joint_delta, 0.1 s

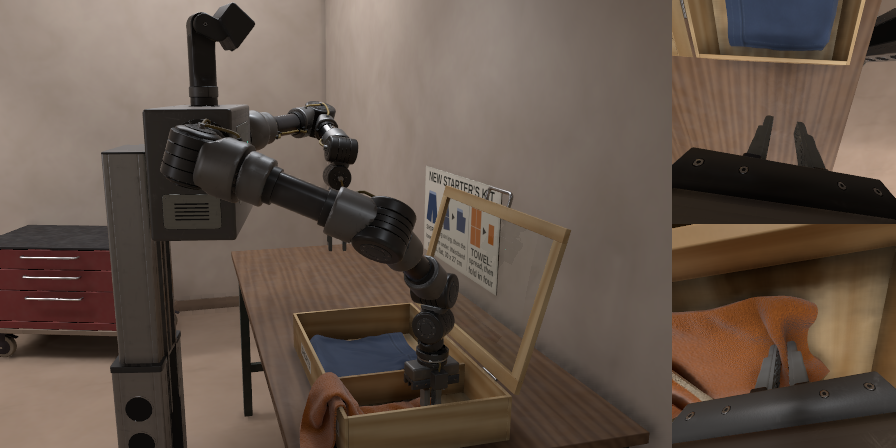R joints 72 13 -125 64 -48 0 -141, 541 -198 24, -1 0 -100, 96 29 -1, 12. L joints 100 55 -118 136 -72 -10 79, 360 339 264, 0 0 -100, -100 -2 0, 30. Torso joints 911. Base. Camera 294 -1403 717, 3 98 -22, 100 -4 -1

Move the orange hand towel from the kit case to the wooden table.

R496497498489502505496494 L500499500498500501499500 B500500500
